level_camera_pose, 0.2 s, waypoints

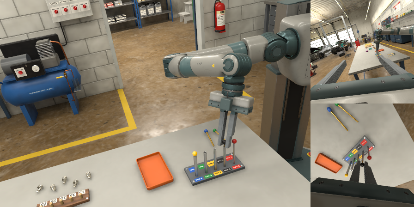R 154 541 625, -20 94 -26, 78 0 -62, 15. L 771 374 591, -96 7 -27, -26 15 95, 128. Camera 664, -7 50 87, 99 15 0
R539635406480594474578500438015 L693594398404507473474515595128

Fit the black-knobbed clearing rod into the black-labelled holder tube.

R538637406479594474578500438011 L693594398404507473474516595128
